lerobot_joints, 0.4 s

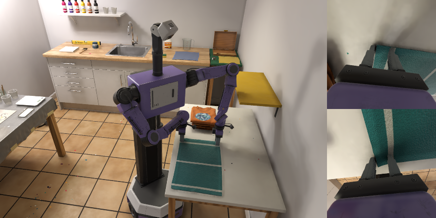R joints 35 -11 74 93 2 109 27, 117 165 16, -2 4 -100, 75 -66 -5, 35. L joints 125 69 -3 125 -115 -37 -57, 288 360 14, 5 -4 -100, 75 -65 7, 39. Torso joints 833. Base. Camera 1148 -656 1094, -72 46 -53, 54 84 0
{"right_j1.pos": 35.2, "right_j2.pos": -10.9, "right_j3.pos": 74.4, "right_j4.pos": 93.0, "right_j5.pos": 2.2, "right_j6.pos": 108.5, "right_j7.pos": 27.2, "right_grip.pos": 38, "left_j1.pos": 125.3, "left_j2.pos": 69.1, "left_j3.pos": -3.3, "left_j4.pos": 124.5, "left_j5.pos": -115.3, "left_j6.pos": -37.2, "left_j7.pos": -57.3, "left_grip.pos": 41, "t1.pos": 833.2, "forward.pos": 0.0, "left.pos": 0.0, "turn_left.pos": 0.0}

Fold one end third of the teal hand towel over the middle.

{"right_j1.pos": 35.3, "right_j2.pos": -9.8, "right_j3.pos": 75.0, "right_j4.pos": 93.3, "right_j5.pos": 2.9, "right_j6.pos": 107.8, "right_j7.pos": 26.6, "right_grip.pos": 21, "left_j1.pos": 122.8, "left_j2.pos": 68.7, "left_j3.pos": -0.5, "left_j4.pos": 124.0, "left_j5.pos": -115.0, "left_j6.pos": -37.4, "left_j7.pos": -56.7, "left_grip.pos": 23, "t1.pos": 832.4, "forward.pos": 0.0, "left.pos": 0.0, "turn_left.pos": 0.0}
